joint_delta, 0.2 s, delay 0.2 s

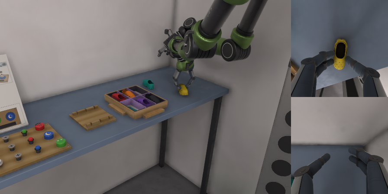R joints 33 11 91 45 -80 56, 619 -464 132, 61 -27 -74, -28 -95 12, 45, tips 0 -32 145, 12 30 147, -12 31 147. L joints -50 35 47 40 -84 86, 403 -273 41, 0 0 -100, -76 -65 0, 25, tips 0 22 146, 12 -20 147, -12 -20 147. Torso joints 688. Base. Camera -73 990 594, 44 -79 -42, -87 -50 4

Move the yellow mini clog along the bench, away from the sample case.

R500500500500500500499t500500500i500500500m500500500 L500494523499487511484t500495498i500504498m500504498 B500500500
